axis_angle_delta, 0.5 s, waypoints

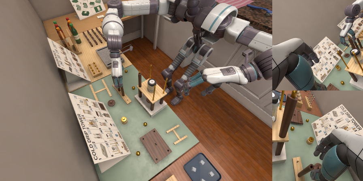R 793 43 184, 0 0 -100, 64 77 0, 40, tips 21 28 153, 34 88 155, 9 88 154. L 629 454 395, 28 -19 -94, -77 54 -34, 69, tips 21 -13 153, 29 -102 155, 5 -103 155. Base. Camera 1012 570 861, -31 -48 -82, -81 59 -4

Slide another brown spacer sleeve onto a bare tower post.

right position: 0.1 0.0 -9.0; gripper: 4.0; thumb: 0.0 0.0 0.0; index: 0.0 0.0 0.0; middle: 0.0 0.0 0.0
left position: 0.1 -0.1 0.0; gripper: 6.9; thumb: 0.0 0.0 0.0; index: 0.0 0.0 0.0; middle: 0.0 0.0 0.0
base: 0.0 0.0 0.0
